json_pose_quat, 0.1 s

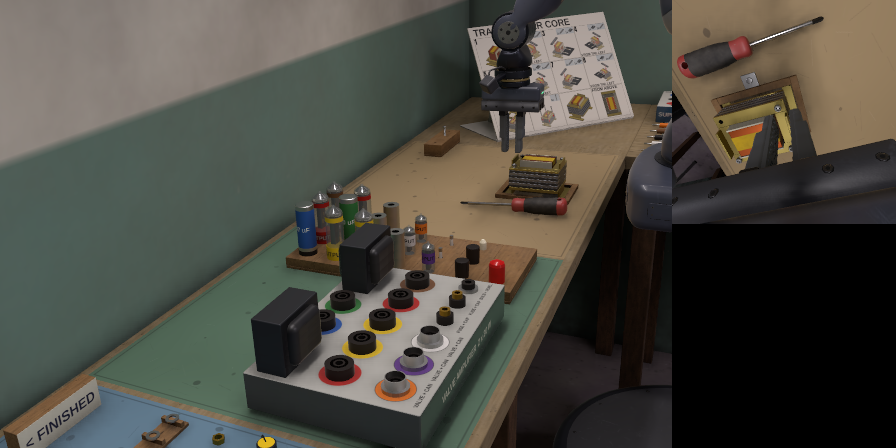R 404 9 904, -1 1 -100, 100 1 -1, 16. Base. Camera 28 1426 1329, 45 -81 -37, -89 -46 -7
{"arm": {"position": [0.404, 0.009, 0.904], "rotation": [0.008, -0.704, -0.710, -0.001], "gripper": 0.016}, "base": [0.000, 0.000, 0.000]}

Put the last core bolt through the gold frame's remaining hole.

{"arm": {"position": [0.432, -0.024, 0.911], "rotation": [0.007, -0.692, -0.722, 0.000]}}
